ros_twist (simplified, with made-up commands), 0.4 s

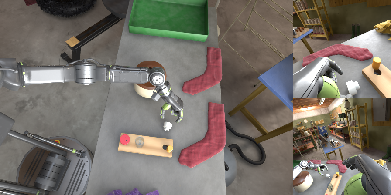R 424 -24 397, -2 79 -62, 98 12 13, 96, tips 15 -12 123, 21 106 124, 4 106 125, -13 107 122, -28 104 102. L 649 374 73, 0 -43 -90, -100 0 0, 34, tips 15 -12 125, 15 -81 125, 6 -43 75, -10 -40 66, -22 -39 60. Base. Camera 591 38 935, -8 43 -90, 96 27 4

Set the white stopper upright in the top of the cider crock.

right_twist: {linear: {x: 0.000, y: 0.000, z: 0.000}, angular: {x: 0.00, y: 0.00, z: 0.00}}
right_gripper: {position: 0.096}
right_thumb: {thumb_x: 0.000, thumb_y: 0.000, thumb_z: 0.000}
right_index: {index_x: 0.000, index_y: 0.000, index_z: 0.000}
right_middle: {middle_x: 0.000, middle_y: 0.000, middle_z: 0.000}
right_ring: {ring_x: 0.000, ring_y: 0.000, ring_z: 0.000}
right_little: {little_x: 0.000, little_y: 0.000, little_z: 0.000}
left_twist: {linear: {x: 0.000, y: -0.012, z: -0.039}, angular: {x: 0.00, y: 0.00, z: 0.00}}
left_gripper: {position: 0.035}
left_thumb: {thumb_x: 0.000, thumb_y: 0.000, thumb_z: 0.000}
left_index: {index_x: 0.000, index_y: 0.000, index_z: 0.000}
left_middle: {middle_x: 0.000, middle_y: 0.000, middle_z: 0.000}
left_ring: {ring_x: 0.000, ring_y: 0.000, ring_z: 0.000}
left_little: {little_x: 0.000, little_y: 0.000, little_z: 0.000}
cmd_vel: {linear: {x: 0.000, y: 0.000}, angular: {z: 0.000}}
